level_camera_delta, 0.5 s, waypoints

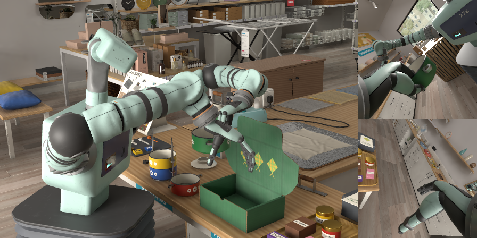R 106 449 1098, 0 100 0, 95 0 -33, 81, tips 13 -10 103, 18 89 104, 3 90 105. L 114 480 1401, -23 93 -27, 57 36 74, 0, tips 12 -32 105, 18 -44 105, 3 -45 106. Base. Camera 812, -1 29 96, 100 4 0

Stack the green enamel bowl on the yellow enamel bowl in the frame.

R499499501500500500500 L492506492498504501500t502492498i500504499m500502499 B500500500
